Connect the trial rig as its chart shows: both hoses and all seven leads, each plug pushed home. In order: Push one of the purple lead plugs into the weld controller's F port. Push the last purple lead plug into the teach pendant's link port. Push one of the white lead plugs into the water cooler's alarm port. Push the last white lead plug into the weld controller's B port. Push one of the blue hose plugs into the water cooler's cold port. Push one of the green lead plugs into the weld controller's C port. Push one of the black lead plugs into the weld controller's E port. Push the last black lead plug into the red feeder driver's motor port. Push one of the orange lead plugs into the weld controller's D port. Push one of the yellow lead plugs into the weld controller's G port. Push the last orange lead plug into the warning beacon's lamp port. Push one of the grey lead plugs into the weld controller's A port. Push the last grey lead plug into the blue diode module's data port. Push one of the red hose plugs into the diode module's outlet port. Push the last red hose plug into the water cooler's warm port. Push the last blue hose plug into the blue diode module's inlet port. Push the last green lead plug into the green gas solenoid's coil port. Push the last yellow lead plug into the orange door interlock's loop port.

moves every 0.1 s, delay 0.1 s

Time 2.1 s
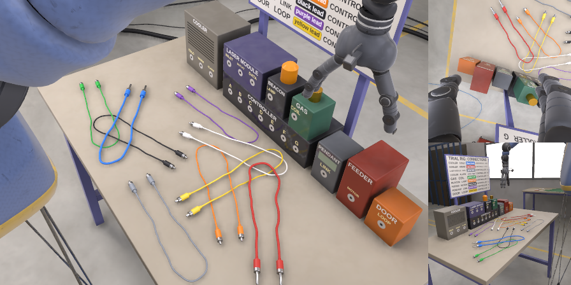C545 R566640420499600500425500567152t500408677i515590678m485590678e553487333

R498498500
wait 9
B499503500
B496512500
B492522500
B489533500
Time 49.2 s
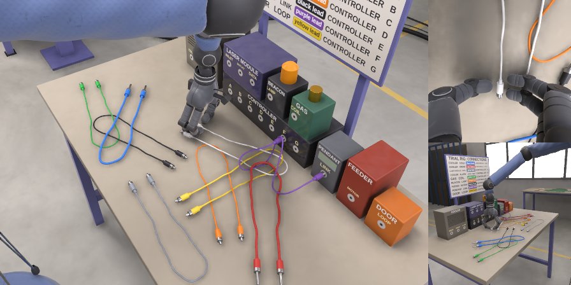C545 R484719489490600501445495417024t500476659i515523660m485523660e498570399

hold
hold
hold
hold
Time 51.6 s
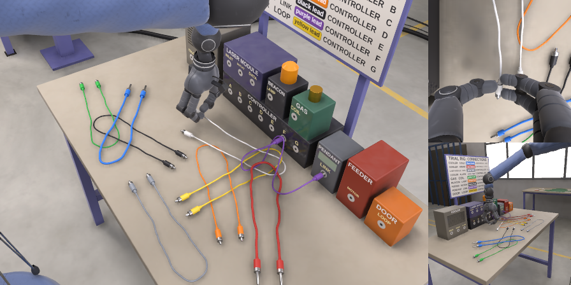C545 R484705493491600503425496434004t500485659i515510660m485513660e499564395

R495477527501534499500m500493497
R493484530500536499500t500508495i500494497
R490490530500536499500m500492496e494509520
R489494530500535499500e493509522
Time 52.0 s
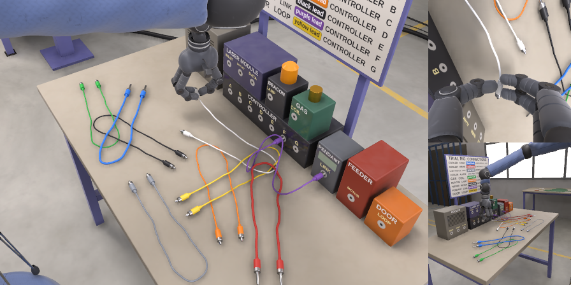C545 R481698505495600508402497482004t500485659i515510660m485513661e498566401

R490496531501535499500t500509495i500493497m500491496e492511523
R490499532500536499500
R490501531500536499500t500511494i500493496m500490495
R492505532500535499500i500492495
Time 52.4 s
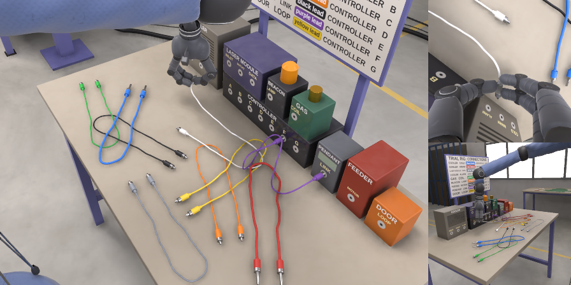C545 R477698519501600508407498537004t500485659i515509660m485513661e493572412

R494508532500534499500
R497513528500530499500t500512493i500491495m500489494
R501517523500524498500e483517529
R505516516500518498500t500513492i500490494m500488494
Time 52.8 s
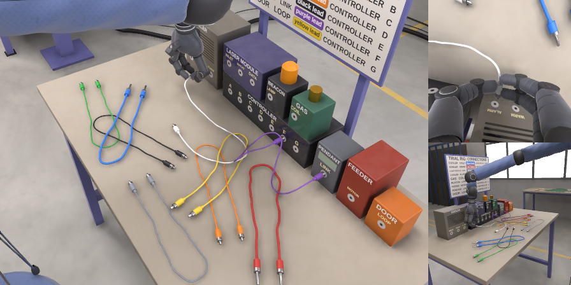C545 R477704532505600506433499574004t500485659i515509660m485513661e486580426

R508513512500512499500
R508509507
R504504504
R502500501501500499500
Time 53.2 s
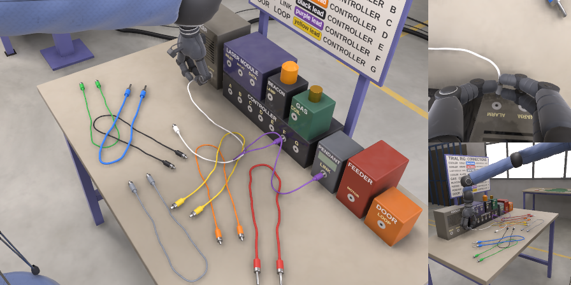C545 R480709536506600505441500581004t500485659i515509660m485513661e483583431

hold
hold
hold
hold
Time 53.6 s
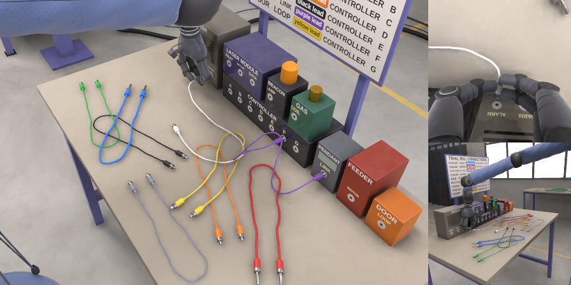C545 R480709536507600505442500581004t500485659i515509660m485513661e483583430

hold
hold
R499498500
R501498501
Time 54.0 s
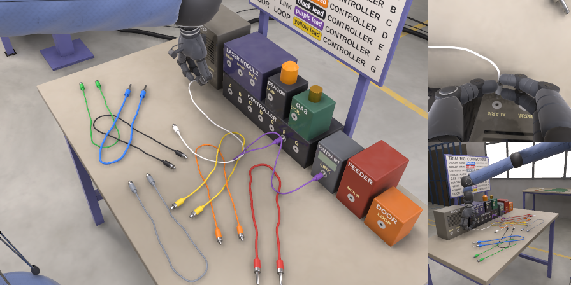C545 R481709536507600505442500581004t500485659i515509660m485513661e483583430

R502499502
R502499502
R502499502
R503499502
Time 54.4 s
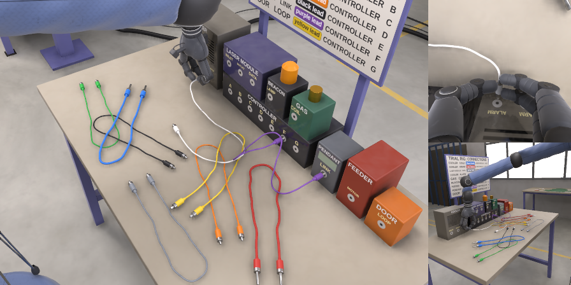C545 R482709537507600505442500581004t500485659i515509660m485513661e482583431

R503499502
R502498502
R502498502
R502498503
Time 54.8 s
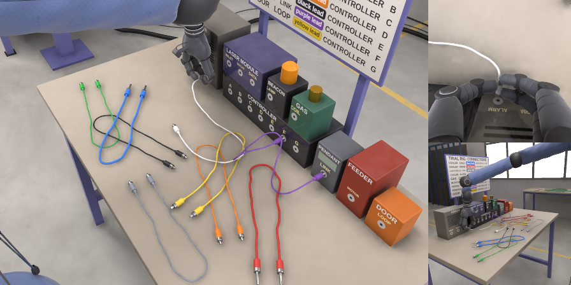C545 R484709538507600505441500581004t500485659i515509660m485513661e482583432

R502498503
R502498502
R502499502
R503498503
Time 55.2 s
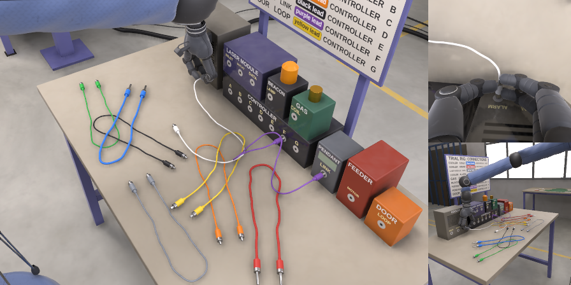C545 R485709539507600505442500581003t500485659i515509660m485513661e481583433

R504498503
R505498504
R506498504
R505498504
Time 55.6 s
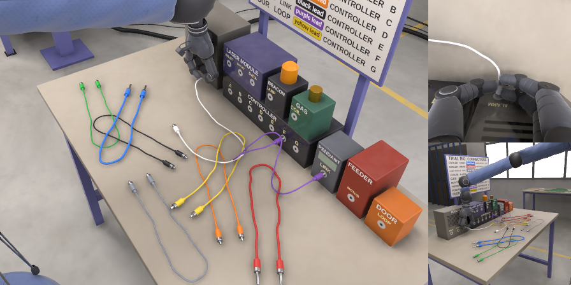C545 R486710540507600505441500581003t500485659i515509660m485513661e481584434

R505498503
hold
hold
R502497502i500491494
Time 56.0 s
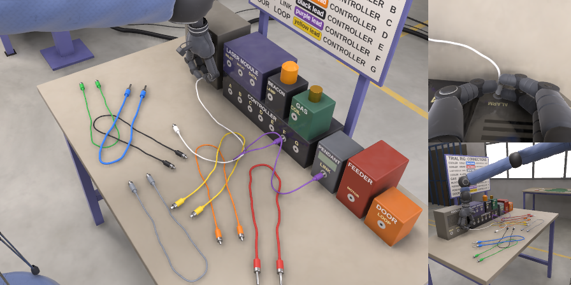C545 R486710540507600505441500581003t500485659i515509660m485513661e480584434

R499497500t500506496i500498497m500495496
R499496500t500496500i500509499m500505498
R499494500t500491500i500513500m500509499
R497491499t500490500i500513500m500510500
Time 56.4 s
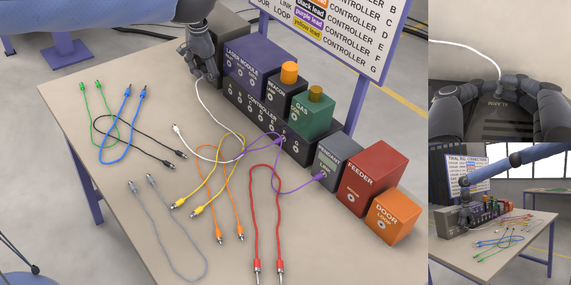C545 R487709540507600506442500581012t500481659i515516660m485517659e481583434

R495489497500499500500t500494500i500507501m500506501
R490484493500496500500
R484480488499492500500e507487492
R480483477499484500500e512486483
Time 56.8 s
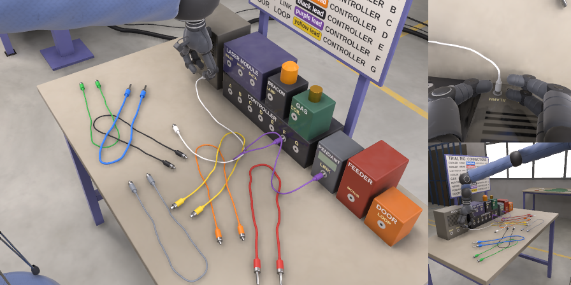C545 R483703537507600506436500577025t500475659i515523660m485523660e484579430

R478487465500476500500e518488470
R480493454500469500500e521490458
R483497446499464501500e520490456
R486498444499461501500e519489453
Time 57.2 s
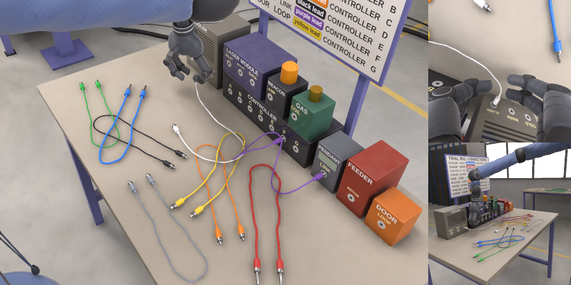C545 R475699518504600509409500541025t500475659i515523660m485523660e493573412

R487499446499460501500e516490455
R487501446499461501500e513491457
R488504448499463500500e511492458
R489511454499469500500e507500467
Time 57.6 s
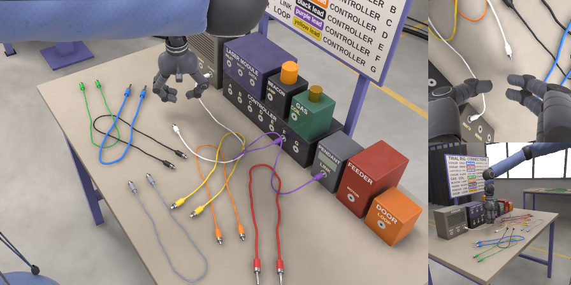C545 R469700494499600509401501483025t500475659i515523660m485523660e500568393

R491518464499476501500e504506476
R495521479499484501500e501509489
R498521491499490500500e499511499
R499516498e499509501
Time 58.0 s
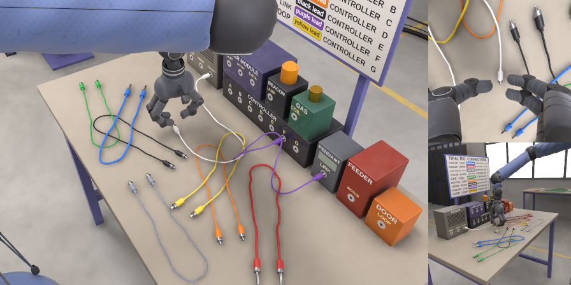C545 R467709484497600508410500457025t500475659i515523660m485523660e500571387

R499509499500499500500
hold
hold
hold
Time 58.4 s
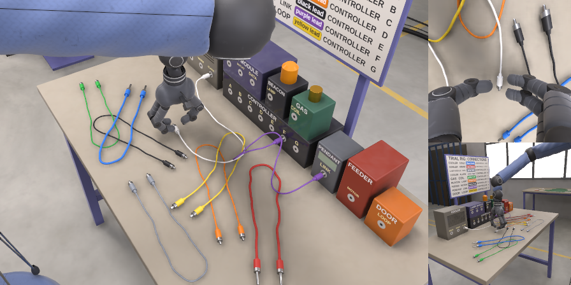C545 R467712483496600508410500456025t500475659i515523660m485523660e500572387

hold
hold
R498501501
R498504500
R499504500500501500500
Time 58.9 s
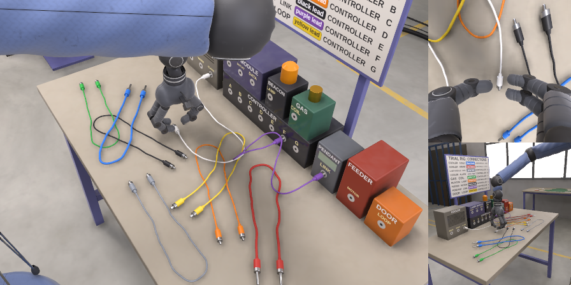C545 R467712484496600508410500456025t500475659i515523660m485523660e500572387

R499504500
R498504500
R498504500
R499503500
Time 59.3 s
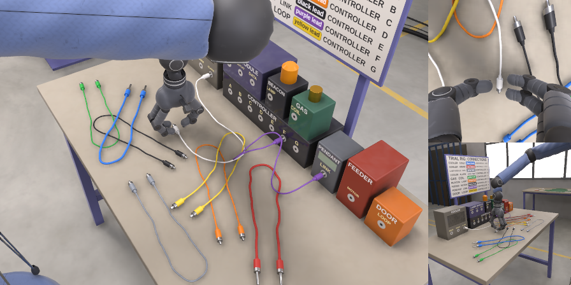C545 R467715483496600508410500457025t500475659i515523660m485523660e500574388

R499503500
R499504500
R499504500
R498504500
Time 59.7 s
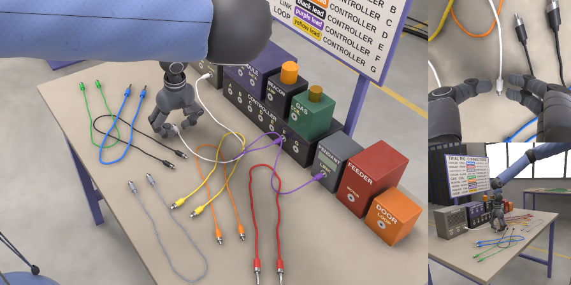C545 R467717484496600508410500457025t500475659i515523660m485523660e500576388

R498504500
hold
hold
hold
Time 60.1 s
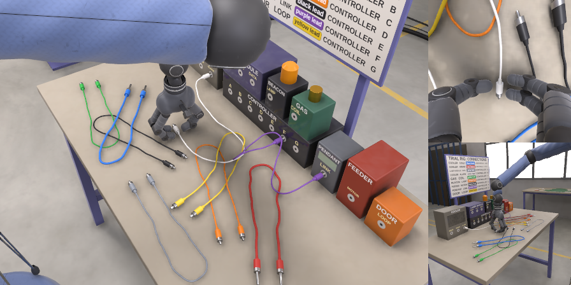C545 R467719484496600508410500457025t500475659i515523660m485523660e499577388

Rt500507500i500495500m500495500
hold
Ri500494500m500495500
R499499500t500503500i500495500m500495500
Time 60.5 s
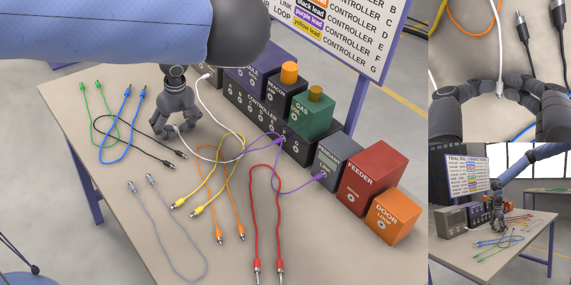C545 R467719484496600508410500457014t500482659i515518660m485518660e499577388

Rt500502500i500495500m500495500
Rt500503500i500494500m500495500
Rt500504500i500494500m500495500
Rt500499500i500494500m500501500
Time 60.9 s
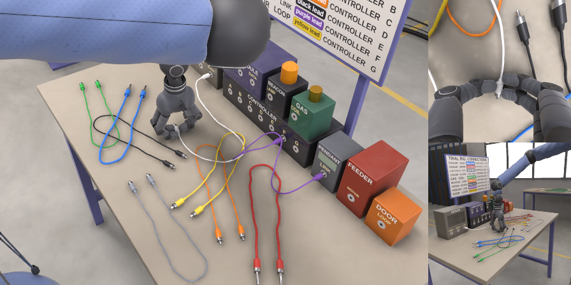C545 R467719484496600508410500457007t500484659i515513661m485513660e499577388

Rt500502498i500497498m500497499
Rt500504497i500497497m500496498
Ri500498498
hold
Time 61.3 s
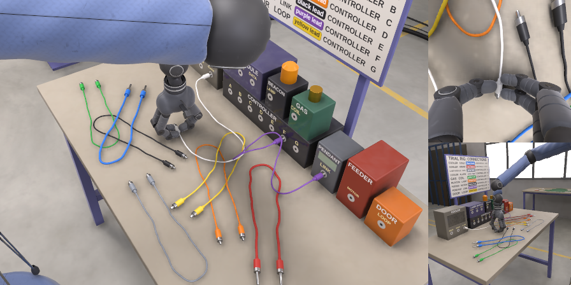C545 R467719484496600508410500457005t500484659i515511660m485512660e499577388

hold
Rt500505498i500497498
Rm500496498
R499496500
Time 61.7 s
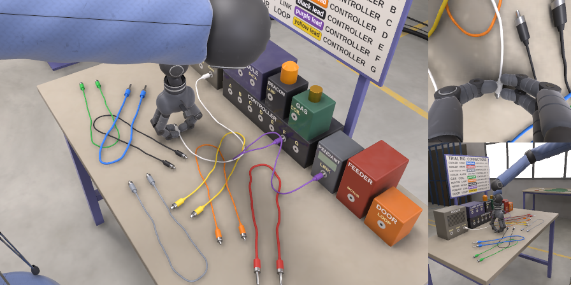C545 R467719484496600508410500457005t500484659i515511660m485512660e499577388

R499491500t500506497i500496498m500495498
R499483500500503500500
R500476500500507500500t500507496i500495497m500494497e502490496
R503471502500513500500e503487493
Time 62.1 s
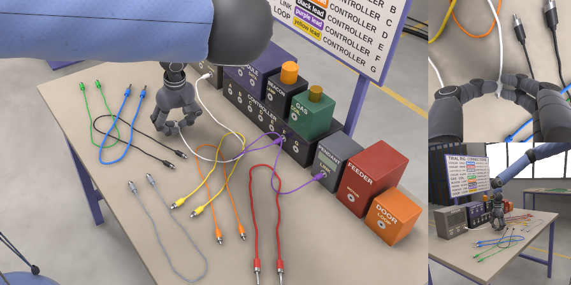C545 R468713484497600508408500462005t500485659i515511660m485513660e500573387

R508467506500521500500e502489495
R516470507500528500500t500508496i500494497m500493497e502491494
R524475509500533500500e501493498
R529484511500536501500t500509495i500493497m500492496e500499501
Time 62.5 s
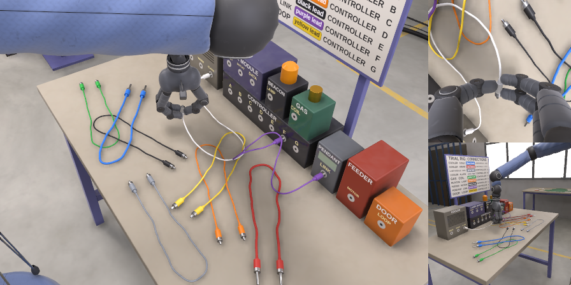C545 R473701486500600509400500495004t500485659i515510660m485513660e501569384

R532496512500536500500
R532505514500536500500t500510494i500492496m500491495
R530510516500535500500
R527512516500532499500
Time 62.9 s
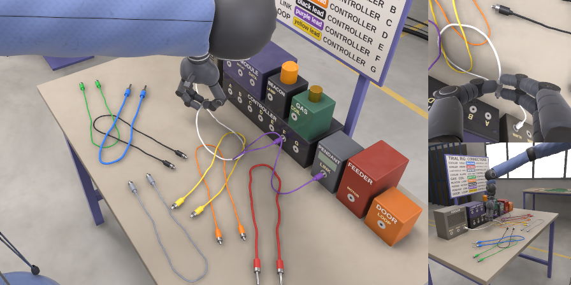C545 R490702493504600508416499555004t500485659i515510660m485513661e500573388

R525512516500528499500t500512493i500491495m500490494e494513521
R522511514500521499500
R519509513500514499500
R514506510500508499500t500513492i500490495m500488494
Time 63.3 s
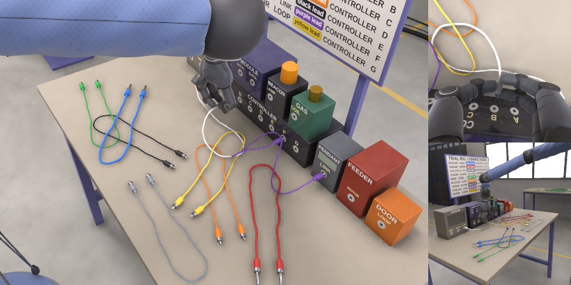C545 R501708500506600505440500580004t500485659i515510660m485513660e498578396

R508503506
R502501503
hold
R499498500501500499500
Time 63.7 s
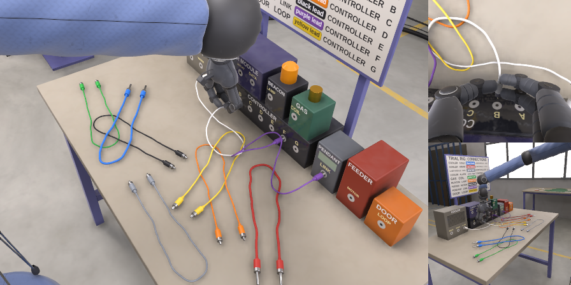C545 R503709502507600505442500581004t500485659i515509660m485513661e497579398

hold
hold
R500499500
R502500502
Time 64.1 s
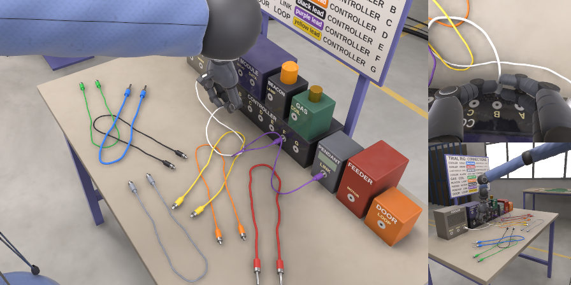C545 R503709502507600506442499581004t500485659i515509660m485513661e497579397

R503500503
R503499503
R503499502
R503499502
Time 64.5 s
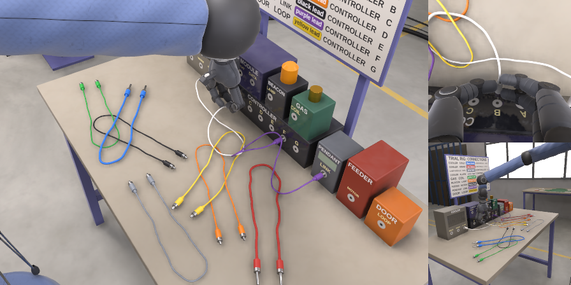C545 R505710503507600506442499581003t500485659i515509660m485513661e497579399

R503499503
R503499503
R502499503
R502498502
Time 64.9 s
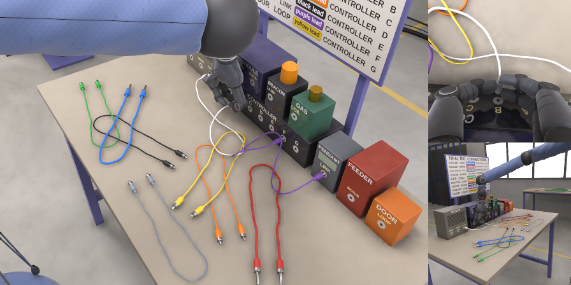C545 R507710504507600506442499581003t500485659i515509660m485513661e496579400

R502498502
R502498503
R502498503
R503498502
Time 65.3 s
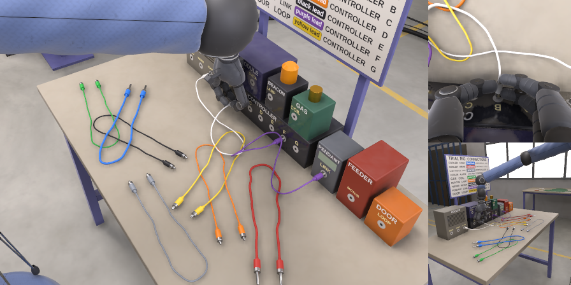C545 R508710505507600506442499581003t500485659i515509660m485513661e496579401

R504498503
R505498503
R505498504
R506498504
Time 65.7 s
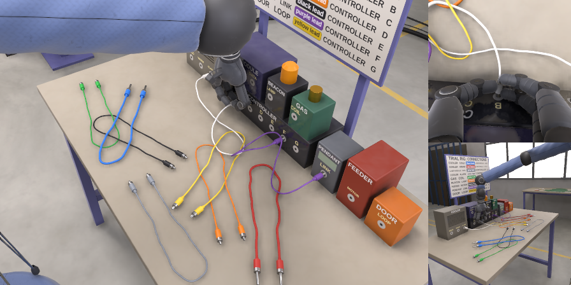C545 R510710506507600506442499581003t500485659i515509660m485513661e495580402

R506498504
hold
hold
R502498502
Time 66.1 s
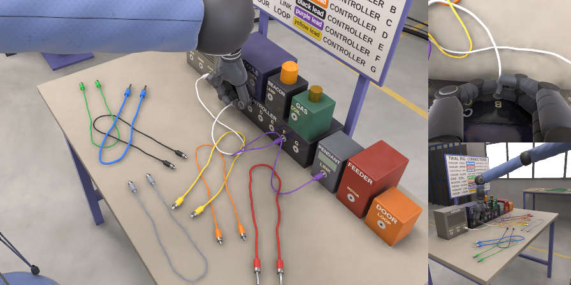C545 R510710506507600506442500581003t500485659i515509660m485513661e495580403

R499497500t500507495i500496496m500494496
R499496499t500497499i500506499m500504498
R499495499t500492499i500513500m500509499
R498492499t500490500m500510500e500496503
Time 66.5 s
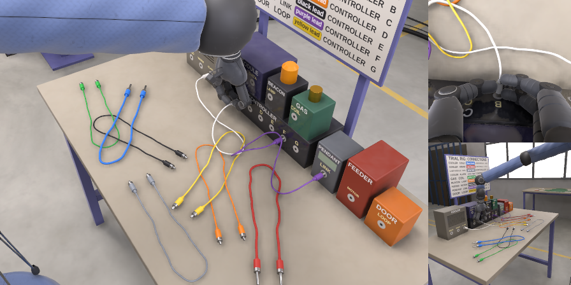C545 R510710506507600506442499581011t500482658i515515659m485516659e496579402

R496489498t500493501i500508501e501493502
R492482495500498500500t500498500m500503500
R486477494500496500500
R473479500500493500500
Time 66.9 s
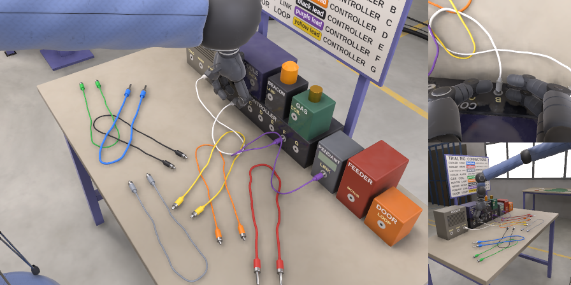C545 R507703505507600506439499580024t500476658i515522660m485523660e497574399

R459487506500489501500
R448493514500485501500
R442497518500482501500e494500521
R440499520500480501500
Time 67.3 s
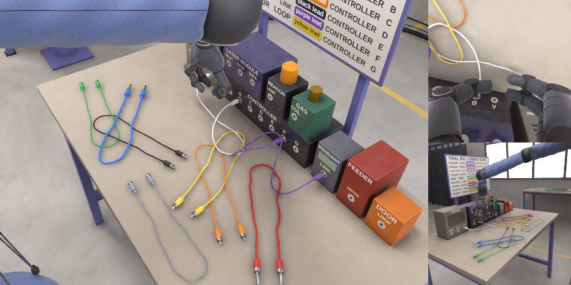C545 R489699509505600508426498567024t500476658i515522660m485523660e497574400

R441498520500479501500
R440499519500478501500
R441499519500479501500e489501529
R442500519500480502500e488500530
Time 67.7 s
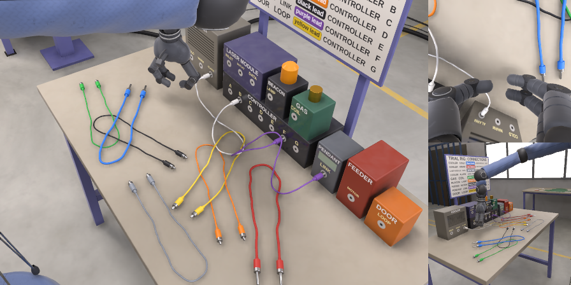C545 R462700517501600509408498539024t500476658i515522660m485523660e493574412

R445502519500482502500
R454510515500486501500
R464517511500489501500
R479521506501493501500
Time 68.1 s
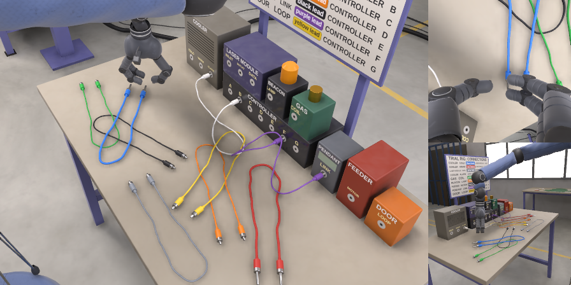C545 R439704525497600509401496513024t500476658i515522660m485523660e486577427

R491521502501496501500
R497516500
R498508500500499500500
R498503500
